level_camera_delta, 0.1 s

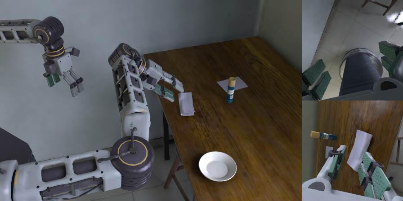R 45 648 841, 74 67 3, -67 74 -2, 40. L -353 622 852, 0 100 0, 84 0 -55, 112. Camera 719, -4 63 77, 100 6 0

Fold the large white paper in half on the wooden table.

R492492500500500500500 L500500500500500500500
